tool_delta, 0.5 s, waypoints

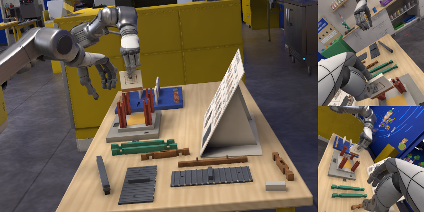R -205 296 1285, 15 96 23, 53 -28 80, 40, tips 14 23 134, 25 79 135, 6 79 136, -11 80 131. L -142 328 1620, -1 100 -4, -14 3 99, 0, tips 17 -41 134, 18 -58 135, 7 -49 68, -11 -46 60. Base. Camera 536, -3 27 96, 99 11 0

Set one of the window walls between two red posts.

R500500500500500500499t500500501i500500500m500501500r500500500 L504470522501500515500t505471487i505527486m500501500r500500500 B500500500
